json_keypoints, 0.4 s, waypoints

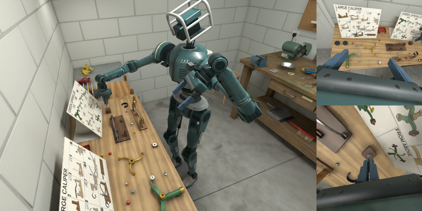R 508 -399 98, 0 0 -100, 69 -72 0, 4. L 419 337 480, 60 -35 -72, -51 -86 0, 110. Base. Camera 850 793 896, -47 -66 -58, -80 60 -2
{"right": {"points": [508.3, -399.3, 218.0, 499.7, -390.2, 98.0, 516.5, -407.8, 98.0]}, "left": {"points": [347.1, 379.3, 566.3, 386.6, 281.2, 480.0, 452.3, 393.3, 480.5]}, "base": [0.0, 0.0, 0.000]}

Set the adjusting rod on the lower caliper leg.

{"right": {"points": [503.8, -388.8, 250.2, 496.0, -382.0, 130.2, 511.3, -395.0, 130.2]}, "base": [-0.1, 0.1, 0.000]}
